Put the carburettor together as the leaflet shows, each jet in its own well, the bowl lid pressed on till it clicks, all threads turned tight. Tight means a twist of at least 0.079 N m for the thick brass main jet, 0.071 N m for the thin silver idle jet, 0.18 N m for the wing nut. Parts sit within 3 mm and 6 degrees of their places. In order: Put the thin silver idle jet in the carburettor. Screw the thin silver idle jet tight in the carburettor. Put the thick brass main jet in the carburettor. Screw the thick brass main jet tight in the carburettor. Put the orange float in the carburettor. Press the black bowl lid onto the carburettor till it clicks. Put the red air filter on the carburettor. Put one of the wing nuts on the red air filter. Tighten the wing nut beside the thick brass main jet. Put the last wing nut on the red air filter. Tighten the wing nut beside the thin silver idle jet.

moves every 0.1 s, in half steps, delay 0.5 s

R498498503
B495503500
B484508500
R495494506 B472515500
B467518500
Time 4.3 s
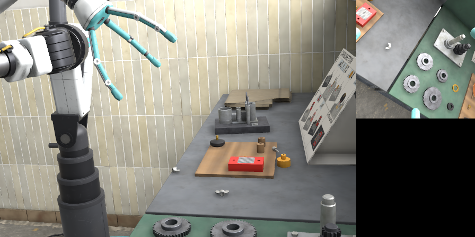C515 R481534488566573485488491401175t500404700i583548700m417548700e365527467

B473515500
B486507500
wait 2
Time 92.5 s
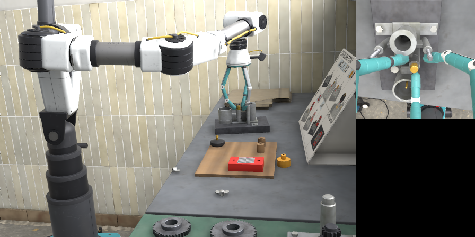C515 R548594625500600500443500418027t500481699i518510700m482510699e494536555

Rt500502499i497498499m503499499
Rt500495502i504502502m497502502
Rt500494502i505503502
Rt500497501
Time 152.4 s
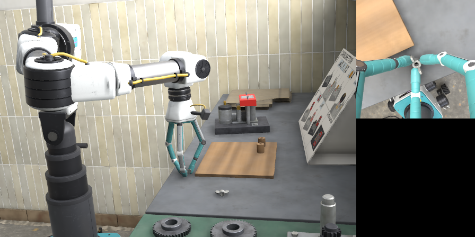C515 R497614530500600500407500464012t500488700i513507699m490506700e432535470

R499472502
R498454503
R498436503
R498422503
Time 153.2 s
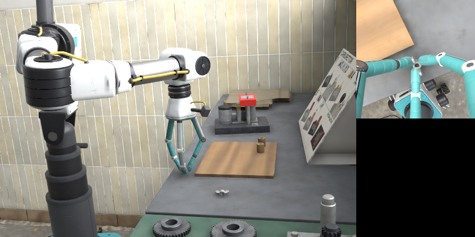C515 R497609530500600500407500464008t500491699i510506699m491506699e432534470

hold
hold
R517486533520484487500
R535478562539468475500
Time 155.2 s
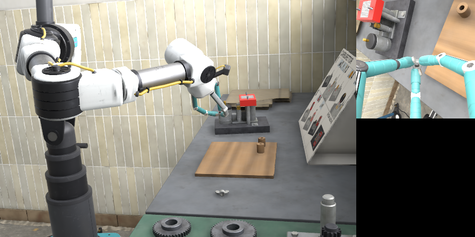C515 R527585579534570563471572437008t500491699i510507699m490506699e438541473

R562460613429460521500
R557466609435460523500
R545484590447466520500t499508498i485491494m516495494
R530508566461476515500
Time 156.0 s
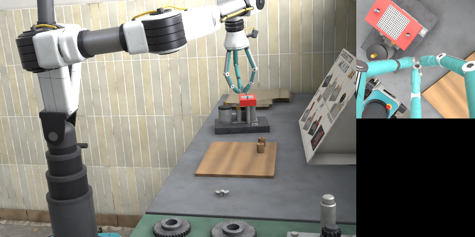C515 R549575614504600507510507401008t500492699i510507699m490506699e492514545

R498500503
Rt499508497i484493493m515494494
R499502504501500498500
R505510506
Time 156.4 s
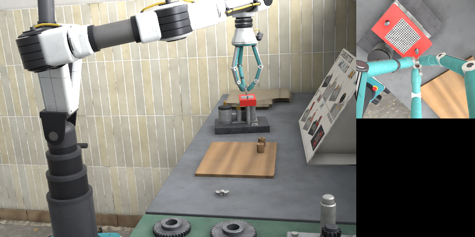C515 R552578620498600493519494402008t500492699i510506699m491506699e494513558

R510518510504498498500
R508522509
R505520506
R500514503
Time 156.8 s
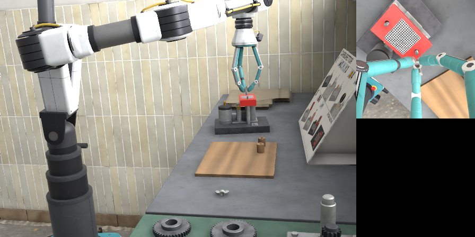C515 R552578620498600493519494402008t500492699i510507699m490506699e494513558

R499508502
R498506503
R499506502
hold
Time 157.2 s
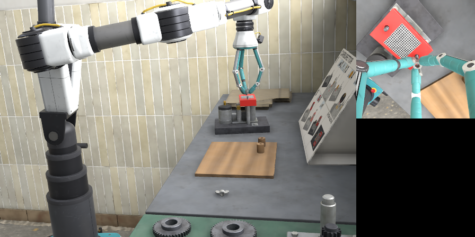C515 R554581621499600495519495402008t500492699i510507699m490506699e494515559

hold
hold
hold
R498502503
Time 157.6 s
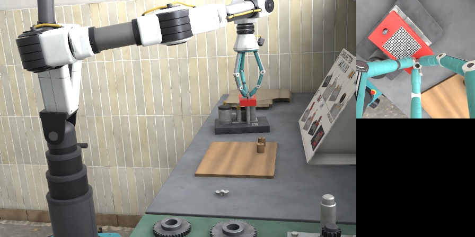C515 R554583621499600495520495402008t500492699i510507699m490506699e494516559

R498506503500508500500
R499506502500542500500
R500504503500584500500
R502502501500614500500t499506498i484493494m516494494
R503502502500628500500
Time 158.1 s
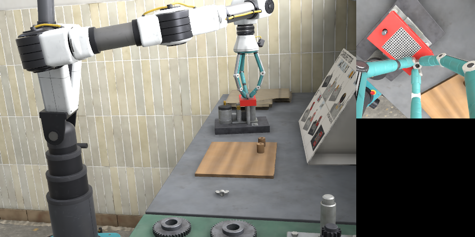C515 R554583621499600495520495402008t500492699i510507699m490506699e494517559

R502502501500634500500
R502502501500636500500
R501502498500638500500t499506498i483494493m515492494
R501502498499638502500
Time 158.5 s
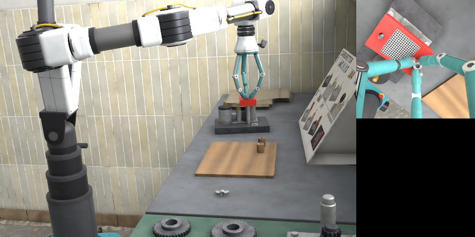C515 R554584621498600496493496400008t500492699i510507699m491507699e494517560

R501502498499636502500
R498502499500636500500
R498502499500636500500
R497502500500630500500
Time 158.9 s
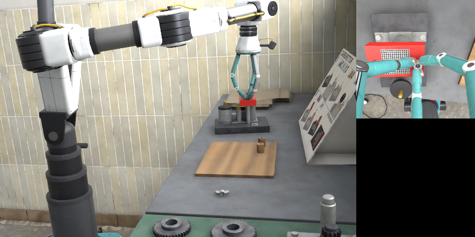C515 R554584621495600499428496431009t500492699i511507699m491508699e494518559

R497502500500596500500
hold
hold
Rt499506498i482495494m514491494
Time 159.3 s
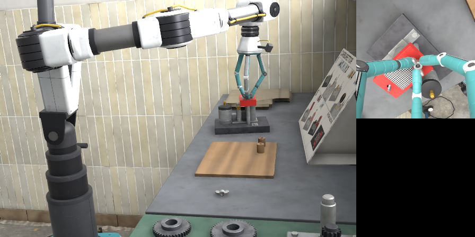C515 R555584621495600502400495499009t500493699i511507699m491508699e494518556

hold
hold
R499498502
hold
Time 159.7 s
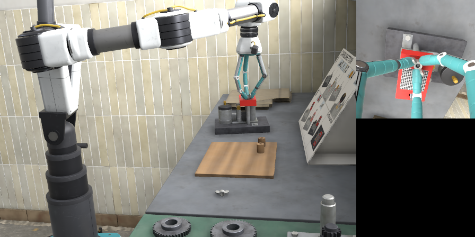C515 R555584620497600504411495545009t500492699i511507699m491508699e494518554

hold
hold
hold
hold
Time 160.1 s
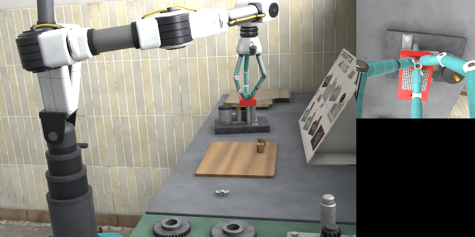C515 R555584620497600504413495548009t500492699i511507699m491508699e494518554

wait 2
Rt499504499i487496496m510493496
Rt500501500i496499499m503498499
Rt500499500i501500500m499500500
Rt500499500i501501500m499501500
Rt500498500i501501500m499501500
Rt500497500i501501500m498501500
Rt500492500i505503500m495502500
Rt500486500i510505500m490504500
Rt500488500m491503500
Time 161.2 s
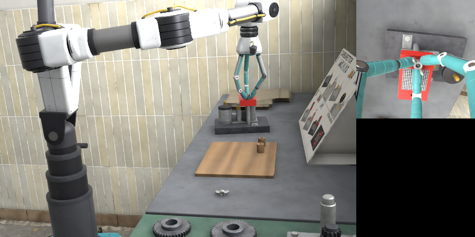C515 R555584620497600504412495548013t500491699i513508699m489509699e494518554

Ri504502500
Rt500498500
Ri499499500m499500500
R495496504498500499500
R485494516495500496500
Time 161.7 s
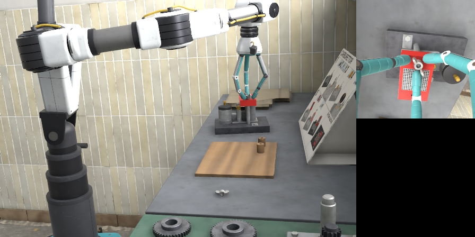C515 R555584620497600504412495548026t500482699i518511700m484511700e494518554

R476492525492500494500
R467494513492494494500
R465496493495488496500
R465496480497482498500
R463498482497480500500
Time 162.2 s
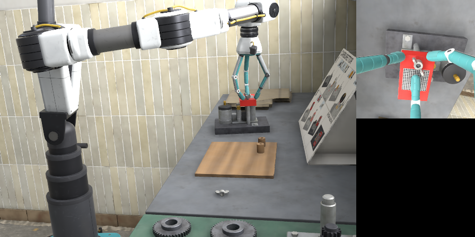C515 R555584620497600504412495548038t500475699i522513700m478513700e494518554

R462498491499478502500t500501500
R464498500499480502500
R470498510500480500500t500504500
R477498517500480500500
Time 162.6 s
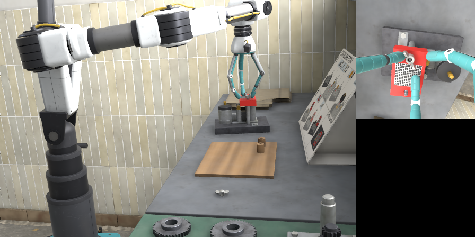C515 R550584621500600500411500545038t500474699i522513700m478513700e494517551

R486498525500478500500t500506499
R495498529500478500500
R505498529500478500500t500505499
R515498527500478500500
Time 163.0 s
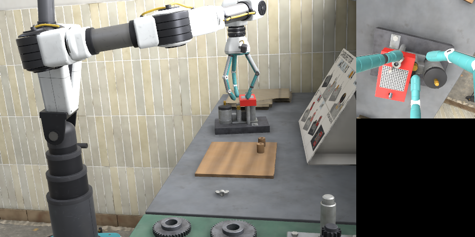C515 R545584619500600499406500534040t500471700i522513700m478513700e493517547

R521498521500478500500
R527498513500480500500t500498500
R529498505500480500500t500496500
R528500493500480500500t500494501
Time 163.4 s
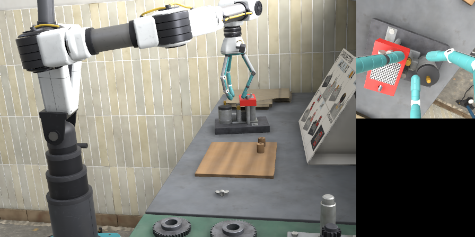C515 R544584622500600499403500523037t500476699i522513700m478513700e493517550

R525500484500478500500t500493501
R518498476500478500500t500493502
R509498469500480500500t500494501
R500498467500480500500
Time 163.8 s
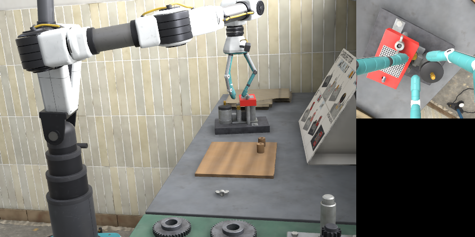C515 R547583625500600500401500512034t500480698i522513700m478513700e494517554

R491498466500480500500
R483498467498480499500
R476498472498480499500t500500501
R471498478500480500500t500502500
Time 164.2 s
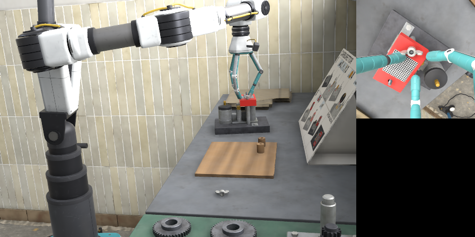C515 R551584623500600500400500500038t500475699i522513700m478513700e494517554

R470498487500480500500t500504500
R470498497500478500500t500506499
R474498508500478500500t500507499
R478498516500478500500t500507499
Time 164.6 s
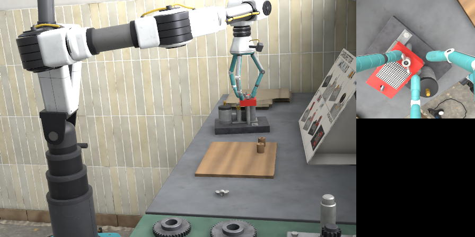C515 R550584617500600499401500488041t500470700i522513700m478513700e493517547

R486498525500480500500t500507499
R491498531500480500500t500505499
R502498534499478502500t500504499
R509498534500478500500t500503499
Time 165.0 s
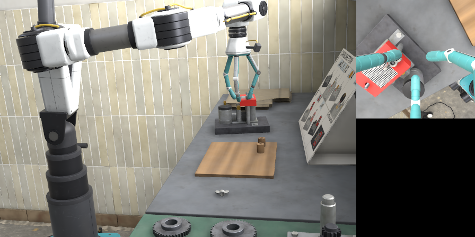C515 R546584615501600500402500478041t500470701i522513700m478513700e493517543

R519498527500478500500t500498500
R525500519500478500500t500496500
R528500506500478500500t500494501
R528500499500480500500t500492501
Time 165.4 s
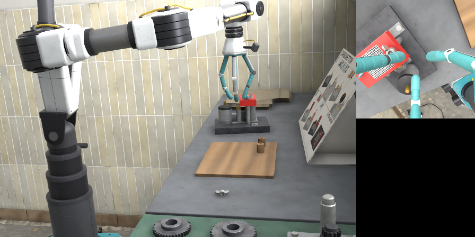C515 R544584617501600500406500466036t500478699i522513700m478513700e493517546

R525498487500480500500t500493502
R521498479500480500500t500494501
R516498469500480500500t500496501
R510498467501482498500
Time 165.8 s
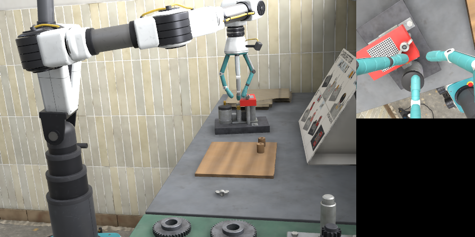C515 R547584621500600500411500455034t500481698i522513700m478513700e494517551

R505498474500486497500
R501498486
Rt500502500
Rt500503500
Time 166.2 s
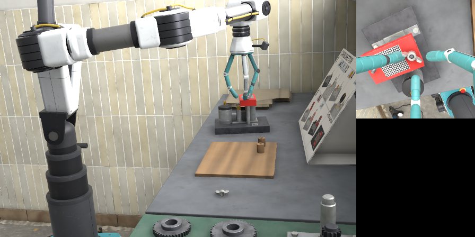C515 R551584619500600500417500445038t500474699i522513700m478513700e494518551

Rt500504500
Rt500505499
Rt500505499
R497498498t500505499
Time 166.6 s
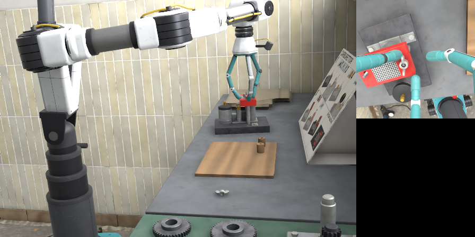C515 R552584616501600500421501439041t500470700i522513700m478513700e493518548

R494498488500494500500
R489498479500486500500t500505499
R483498477500482500500
R477498480499480502500
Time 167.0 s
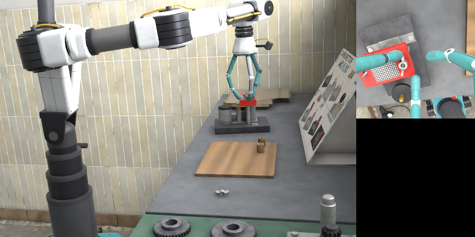C515 R552584615501600500421501438040t500472700i522513700m478513700e493517548

R476498489499480502500
R474498498499478502500t500505499
R476498509500478500500t500504499
R478498519500478500500
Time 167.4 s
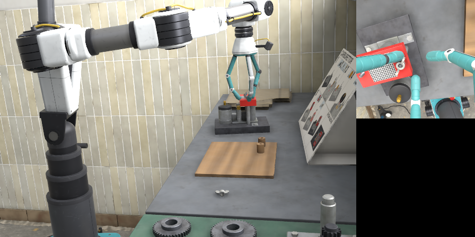C515 R552584613501600500424501435039t500473700i522513700m478513700e493518545

R485498526500480500500t500501499
R490498533500478500500
R498498536500478500500t500498500
R506498535500478500500t500496501
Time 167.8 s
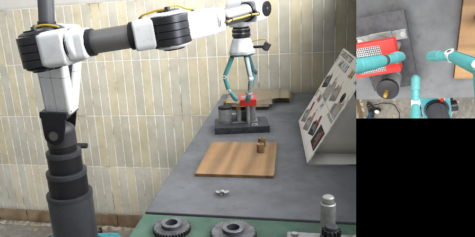C515 R548584611500600499432500427037t500476699i522513700m478513700e492518542

R517498528500478500500t500495501
R524500521500480500500t500494502
R529500512500480500500t500493502
R530500500500480500500t500493502
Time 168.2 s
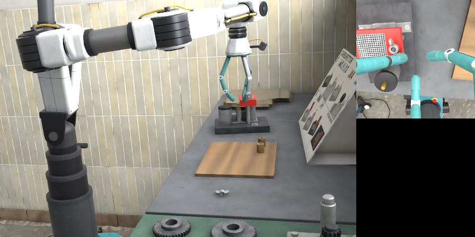C515 R547584614501600500440500420034t500480698i522513700m478513700e493518544

R530498490500478500500
R529498479501480498500
R523498473501480498500
R517498468500480497500
